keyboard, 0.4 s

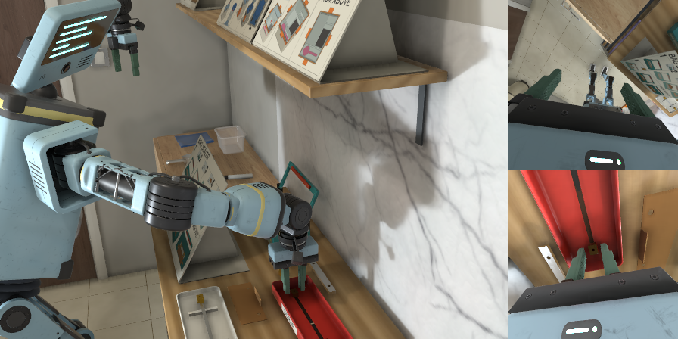R 58 769 1112, 0 100 0, -96 0 -28, 28. L -443 344 1774, 0 100 0, 67 0 -75, 110. Base. Camera 799, -2 38 93, 100 5 0

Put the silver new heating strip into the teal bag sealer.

R> a35 r40 s11 l1
